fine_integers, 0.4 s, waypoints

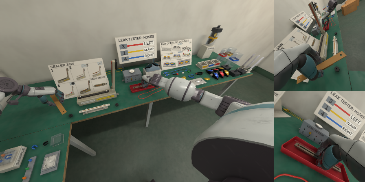R 737 -452 28, 21 -4 -98, 95 -21 22, 12, tips 21 44 153, 34 76 155, 8 76 155. L 807 240 142, -1 0 -100, -30 95 1, 22, tips 22 -36 153, 33 -78 155, 10 -79 154. Base. Camera 176 -39 706, 58 -34 -74, -50 -86 0
73682,-45244,2763,23157,18596,2145,1182,2089,4367,15270,3385,7575,15499,842,7602,15502,80662,24047,14204,4791,-31001,-77,2205,2152,-3623,15347,3334,-7844,15502,955,-7892,15384,0,0,0

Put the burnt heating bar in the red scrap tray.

73599,-45299,2508,23164,18596,2118,1638,2085,3908,15242,3390,7911,15395,837,7927,15395,80711,24025,14211,4853,-30984,-102,773,2560,-6145,14530,3167,-6422,15085,878,-6846,14932,-16,4,-5
